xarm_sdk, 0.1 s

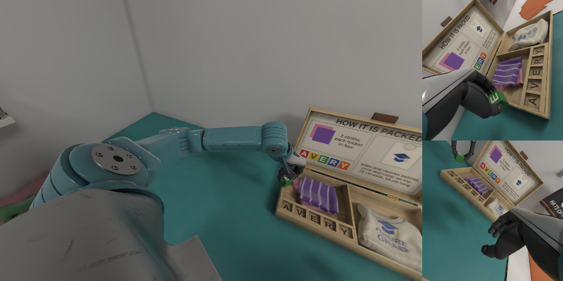R 447 -154 898, 0 0 -100, 91 42 0, 31, tips 15 24 124, 21 70 125, 4 70 126. L 541 218 890, 0 0 -100, -98 19 0, 28, tips 15 -26 124, 21 -68 125, 4 -69 125. Base. Head 57 39. Camera 129 72 1338, 43 65 -63, 83 -55 0
right.set_servo_cartesian([446.9, -154.5, 897.8, 179.9, -0.2, 114.8])
right.set_gripper_position(272)
right.move_thumb(14.7, 24.3, 124.4)
right.move_index(20.9, 70.0, 125.1)
right.move_middle(4.1, 70.1, 125.6)
left.set_servo_cartesian([541.0, 218.3, 889.6, 179.9, 0.1, -101.1])
left.set_gripper_position(244)
left.move_thumb(14.8, -26.3, 124.2)
left.move_index(21.1, -68.4, 125.5)
left.move_middle(4.1, -69.2, 125.0)
base.move(0.0, 0.0, 0.0)
head.move(56.6, 38.8)

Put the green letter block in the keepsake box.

right.set_servo_cartesian([446.7, -154.4, 898.0, 179.9, -0.2, 114.8])
right.move_thumb(15.0, 24.3, 124.4)
right.move_index(20.9, 70.1, 125.1)
right.move_middle(4.1, 69.5, 125.5)
left.set_servo_cartesian([541.7, 197.5, 887.6, 179.9, 0.1, -109.1])
left.set_gripper_position(111)
left.move_thumb(15.3, -38.1, 121.3)
left.move_index(20.8, -61.3, 123.9)
left.move_middle(4.2, -65.2, 123.9)
base.move(0.1, -0.2, 0.0)
head.move(56.5, 38.8)
